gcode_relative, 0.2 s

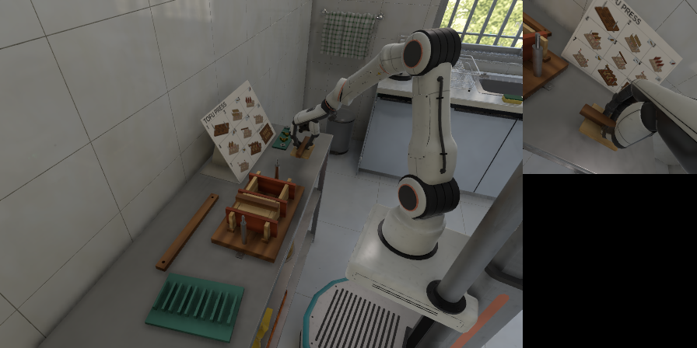R 542 -299 81, 0 0 -100, 99 13 0, 16, tips 21 49 176, 34 85 178, 8 86 177, -14 60 79, -31 60 72. Base. Camera 137 736 799, 40 -67 -63, -86 -51 0

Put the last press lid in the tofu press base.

G91 G1 X0.0 Y0.6 Z46.4 A0.1 B-0.1 C-0.3 S0.7
